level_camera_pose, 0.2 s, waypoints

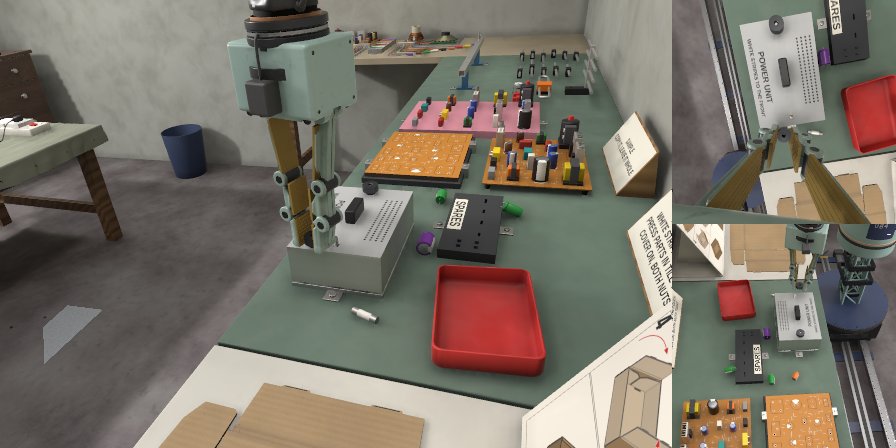R -58 311 562, 0 100 0, 79 0 -61, 24. Camera 417, -4 48 88, 100 9 0
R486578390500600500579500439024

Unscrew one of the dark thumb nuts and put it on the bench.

R484578390500600500557500418014
